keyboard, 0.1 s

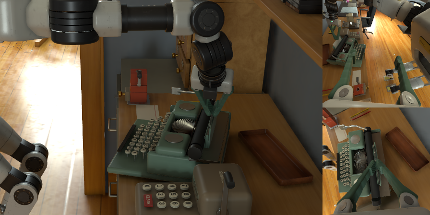R 156 575 1266, 12 83 55, 98 0 -21, 0. L -161 342 1645, -16 50 -85, -98 5 21, 124. Camera 750, 1 41 91, 100 -3 0

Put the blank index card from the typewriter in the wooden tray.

R> r10
